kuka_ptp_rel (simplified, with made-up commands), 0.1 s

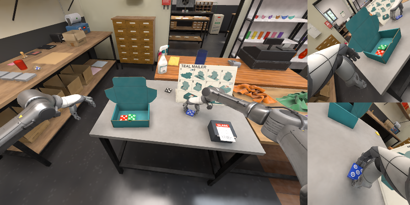R joints 58 43 -65 65 101 -45 -44, 754 -230 16, 1 2 -100, 47 88 2, 53, tips 12 11 134, 25 81 136, 6 81 136, -11 80 132. L joints 7 64 -6 121 62 -57 8, 579 408 171, 15 -8 -98, -88 43 -17, 83, tips 10 -1 134, 25 -100 136, 7 -100 136, -11 -101 132. Torso joints 809. Base. Head 3 42. Camera 138 6 664, 74 4 -68, 5 -100 0

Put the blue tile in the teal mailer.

R: GRIP(37.4)
R: SET_thumb({thumb_x 1.7, thumb_y 11.9, thumb_z -2.1})
R: SET_index({index_x 0.0, index_y -3.8, index_z -0.9})
R: SET_middle({middle_x 0.0, middle_y -2.4, middle_z -1.0})
R: SET_ring({ring_x 0.0, ring_y -1.6, ring_z 0.0})
L: GRIP(83.1)
